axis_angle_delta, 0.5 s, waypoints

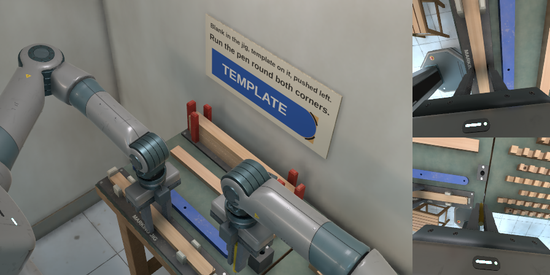R 481 -58 935, -3 0 -100, 0 -100 0, 12. L 459 202 825, 0 0 -100, 100 0 0, 44. Base. Camera 86 -416 1861, 46 52 -72, 75 -66 -1

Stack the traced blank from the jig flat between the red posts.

right position: 0.0 0.0 0.0; rotation: 0.07 -0.73 -0.68 0.8; gripper: 0.0
left position: 0.0 0.0 0.0; rotation: 0.77 0.50 0.40 0.5; gripper: 2.2
base: 0.0 0.0 0.0
